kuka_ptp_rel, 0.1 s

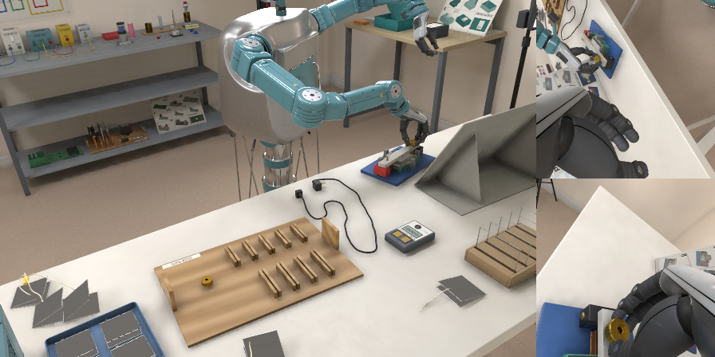R joints 74 26 -81 89 57 -55 26, 539 -32 71, 0 1 -100, 76 65 1, 16, tips 10 31 123, 24 63 125, 6 62 124. L joints 122 75 -105 107 102 -63 -78, 495 368 271, 62 29 -73, 0 93 36, 22, tips 15 -28 124, 24 -65 125, 7 -66 125. Torso joints 388. Base. Camera 872 -1502 785, -46 74 -50, 87 50 -6

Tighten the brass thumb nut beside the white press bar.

R: PTP_REL {A1 -0.26, A2 -0.22, A3 0.17, A4 0.67, A5 -2.24, A6 -1.38, A7 3.76}
R: GRIP(1.5)
R: SET_thumb({thumb_x 1.3, thumb_y 0.0, thumb_z 0.0})
L: GRIP(21.8)
